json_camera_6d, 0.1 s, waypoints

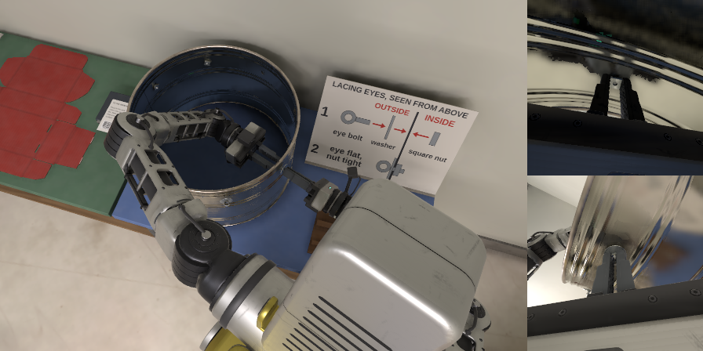R 63 -7 1004, -82 -53 23, 36 -15 92, 6. L 33 -27 1013, 81 53 -23, 58 -72 39, 16. Base. Camera 1117, 1 -41 -91
{"right": {"position": [0.063, -0.007, 1.004], "rotation": [0.456, -0.835, -0.309, 0.357, -0.146, 0.923], "gripper": 0.006}, "left": {"position": [0.033, -0.027, 1.013], "rotation": [-0.041, 0.447, 0.894, 0.579, -0.718, 0.386], "gripper": 0.016}, "base": [0.000, 0.000, 0.000]}

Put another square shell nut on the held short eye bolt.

{"right": {"position": [0.063, -0.007, 1.005], "rotation": [0.533, -0.845, -0.047, 0.224, 0.087, 0.971], "gripper": 0.000}, "left": {"position": [0.033, -0.027, 1.012], "rotation": [0.094, 0.270, 0.958, 0.573, -0.802, 0.169], "gripper": 0.001}, "base": [0.000, 0.000, 0.000]}
